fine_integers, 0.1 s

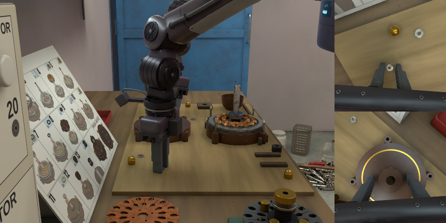R 569 -18 897, 18 18 -97, 70 -71 0, 68. L 570 215 862, 0 0 -100, -39 -92 0, 22. Base. Camera 552 954 1214, 0 -96 -29, -100 0 0
56944,-1849,89713,-27935,-11489,-3679,6835,56996,21463,86211,30773,-6271,5,2163,0,0,0

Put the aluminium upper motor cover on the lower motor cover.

57026,-1875,89357,-27940,-11476,-3692,6835,57035,21560,86026,30814,-6254,13,911,-6,3,-3
